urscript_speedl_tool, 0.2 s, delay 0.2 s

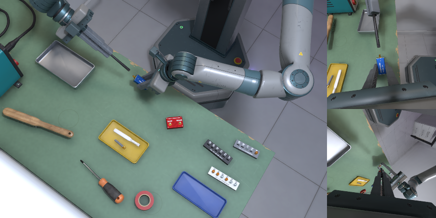R -131 991 633, 72 62 -33, 70 -65 31, 6. L -9 1097 575, -48 85 22, 41 0 91, 27. Camera 1156, 6 92 39, 100 -6 0

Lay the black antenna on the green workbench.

speedl(in_tool([-0.002, 0.002, -0.001, 0.01, 0.00, 2.06]), a=5) # right
rq_move(255) # right
speedl(in_tool([-0.001, 0.000, 0.026, 0.03, -0.45, -0.02]), a=5) # left
rq_move(254) # left
